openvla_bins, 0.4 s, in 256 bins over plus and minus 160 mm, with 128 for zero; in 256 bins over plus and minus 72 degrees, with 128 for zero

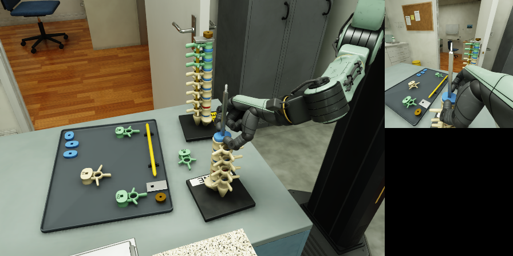R 72 24 764, -58 71 41, -33 -66 67, 12, tips 23 34 129, 23 79 130, 8 53 81, -14 50 72. Base. Camera 686, 0 -80 -60

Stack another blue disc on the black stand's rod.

128 128 128 128 128 128 43 128 125 128 127 131 128 128 128 131 128 127 130 128 128 128
